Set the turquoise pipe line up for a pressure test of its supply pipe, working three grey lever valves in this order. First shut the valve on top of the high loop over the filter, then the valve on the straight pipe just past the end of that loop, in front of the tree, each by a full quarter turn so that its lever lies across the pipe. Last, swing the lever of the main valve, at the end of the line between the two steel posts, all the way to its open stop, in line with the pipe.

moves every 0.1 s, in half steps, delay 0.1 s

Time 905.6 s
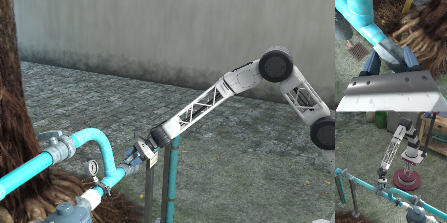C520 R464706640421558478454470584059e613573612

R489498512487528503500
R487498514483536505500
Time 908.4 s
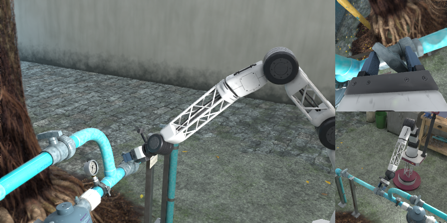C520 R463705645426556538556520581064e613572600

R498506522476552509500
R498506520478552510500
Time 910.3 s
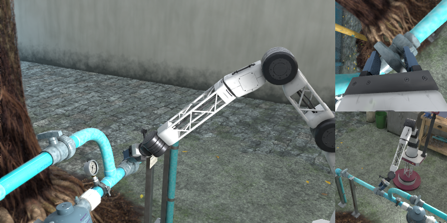C520 R465704646438560550576532556057e611572597

R529462506488506508500
R539456520479508512500
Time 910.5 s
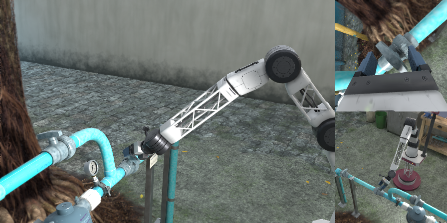C520 R467701646437560549576534555084e614570597

R544452544468514518500
R550460565459518522500
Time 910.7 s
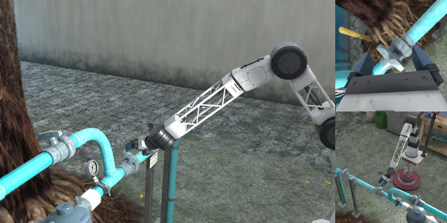C520 R471695649436561546576543549094e619566597

R550470586452522523500
R549478600451524521500
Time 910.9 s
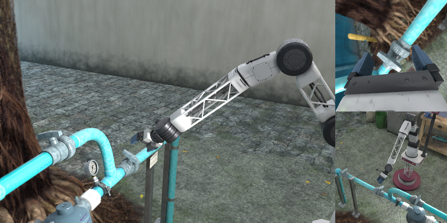C520 R476691656433562541575557535094e626563601

R545488607452526517500
R543494609452524515500
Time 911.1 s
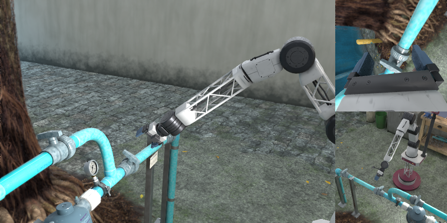C520 R482690667432565535573567517094e630562605

R541498608454524513500
R541502610459524512500
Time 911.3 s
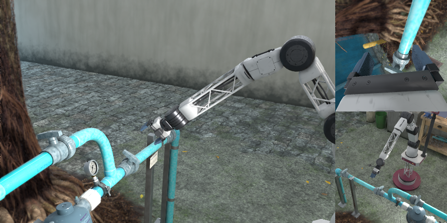C520 R486689679432567530569572498094e633561611

R539508610460522508500
R538508612462522506500
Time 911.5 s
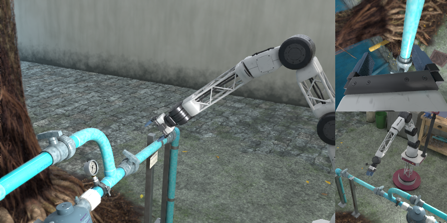C520 R490689690431568526566573481094e634561617

R538510612462522505500
R538510612462522505500
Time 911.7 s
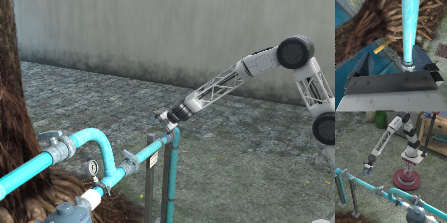C520 R494690702432570521562571466094e635562624

R536510612463520503500
R537514610463520501500
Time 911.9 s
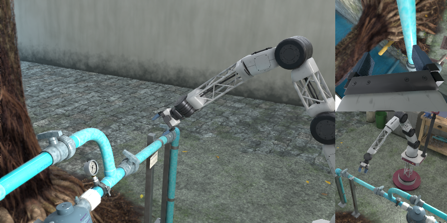C520 R498691714432572516558565451094e636564630

R537512610461522500500
R539514610462522498500
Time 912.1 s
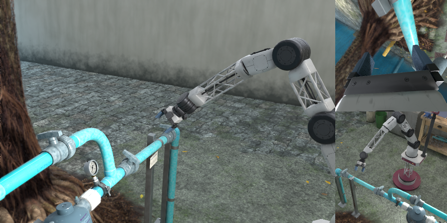C520 R503693729434574510552555435094e636568641

R538512612462520496500
R537514610460520494500
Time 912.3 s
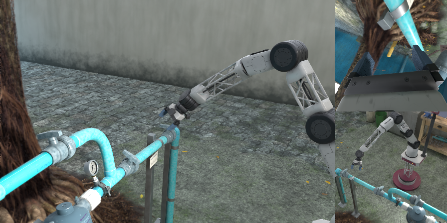C520 R506694737435575506549548427094e636570645

R537514610458522494500
R537512608459522492500
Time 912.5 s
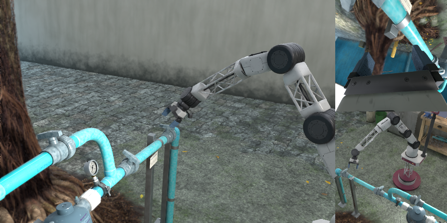C520 R510696749437577499544535417094e636574653

R536510603461522490500
R534510595464520488500
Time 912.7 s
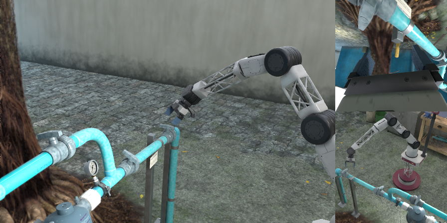C520 R514697761439579492538520410094e636580661

R528510581469516492500
R523510568475514493500
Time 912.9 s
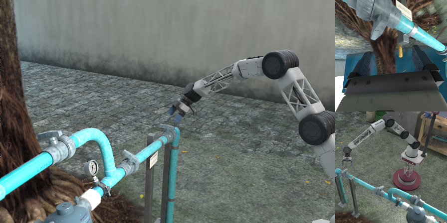C520 R518698770441580486532506405094e636585669

R518506553483510494500
R513506537487506495500
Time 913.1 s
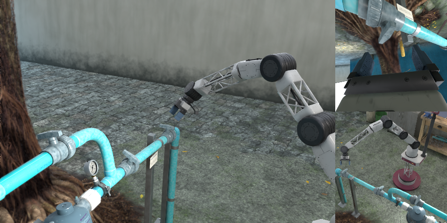C520 R520699777443580482527497404094e636590674

R506502520
R501502506498502500500
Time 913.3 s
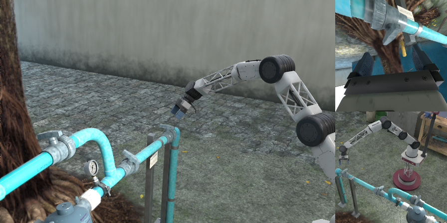C520 R521699781443580479525493404094e636593678

R500498500
hold
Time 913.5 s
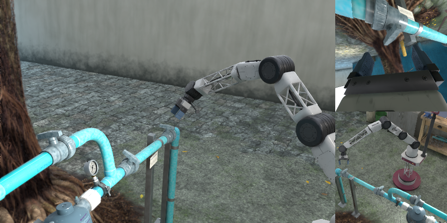C520 R521699781443580479525493403094e636594678

hold
hold
hold
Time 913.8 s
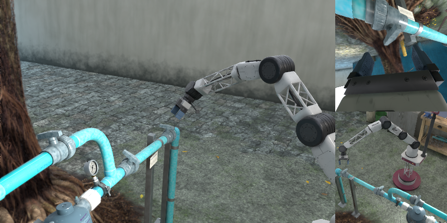C520 R521699781443580480525493403094e636593678

R498500498
hold
hold
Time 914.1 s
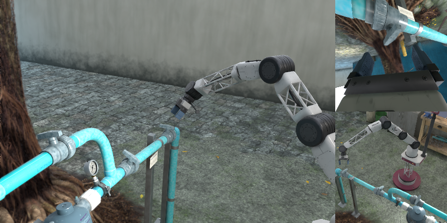C520 R521699781443580480525493403094e636593678

hold
R487518495
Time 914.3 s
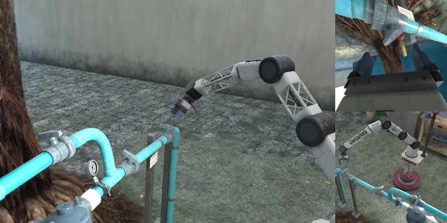C520 R521699781443580480525493403094e636593678

R473538490
R462558484502498500500
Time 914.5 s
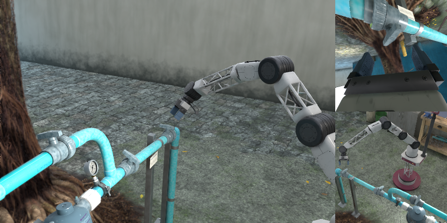C520 R519702780443580480525493403094e635594678

R457564483
R457564483
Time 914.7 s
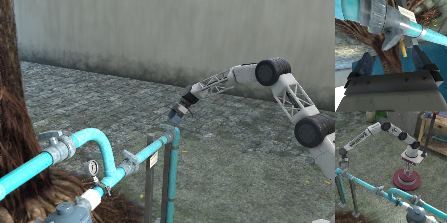C520 R514710778443580480526494404094e630599679

R462552486500500502465
R471536490
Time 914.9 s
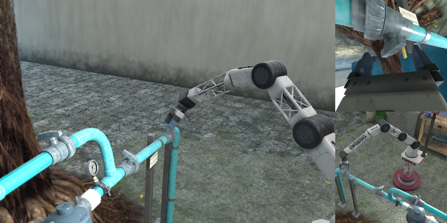C520 R511714776443580480526494404094e628601680

R483530492
R493514496
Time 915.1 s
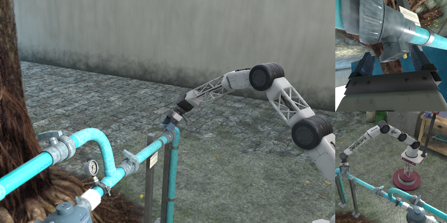C520 R508718775443579480526494404083e626604681

R498504500
hold
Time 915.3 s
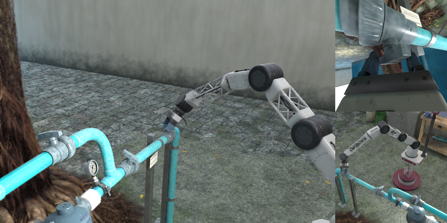C520 R507719776442579480525494403060e625605681

hold
hold
hold
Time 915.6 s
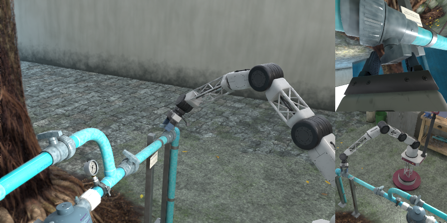C520 R507719776442579481525494403061e625605681

R498502491500488500500
R498502487500478500500
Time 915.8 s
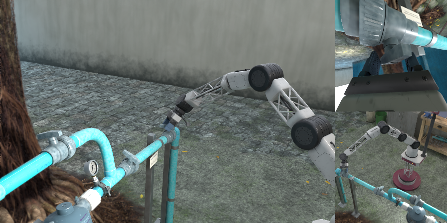C520 R507719776442579480525494403061e625605681

R497504483500468502500
R496506481502458502500
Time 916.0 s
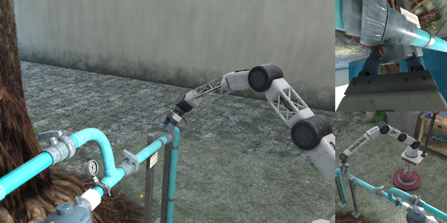C520 R508719776444580478530495405064e625605681

R496506479501450504500
R496506479501444506500
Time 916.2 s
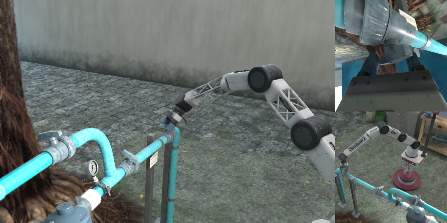C520 R508719776446580474538496408066e625606682

R496506479501448504493
R496506479499456504500
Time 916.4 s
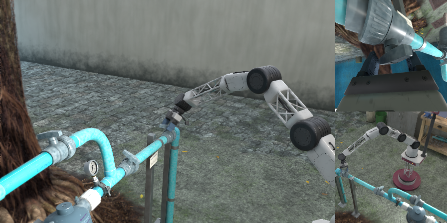C520 R508719775448579469547496412067e624608683

R494506478499458504500
R496506481501458506500
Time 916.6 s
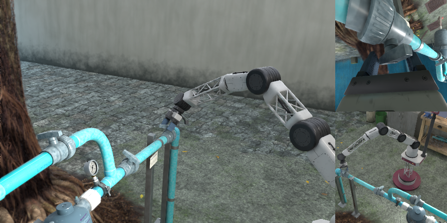C520 R508719775450580466551496414068e624610684

R494508478501458506500
R496508479499460506500
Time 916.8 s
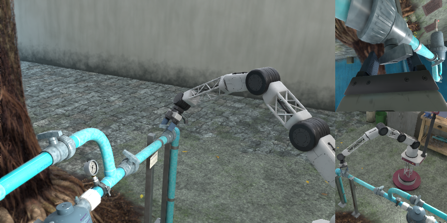C520 R508719775451580464556497417068e623611685

R496508479499460506500
R496508479501460506500
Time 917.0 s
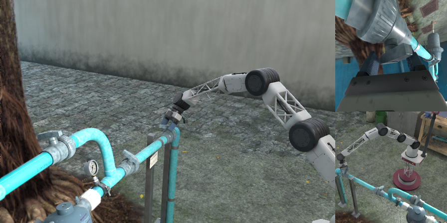C520 R509719775453579462560497420068e623612685

R496508479501458506500
R496510479499458506500
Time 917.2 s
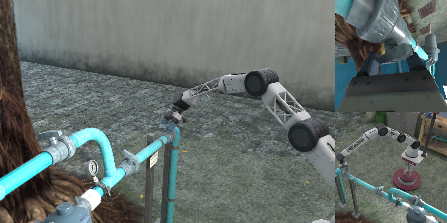C520 R509719775454580460563497422068e623612686

R496510479499458506500
R496510479501458506500
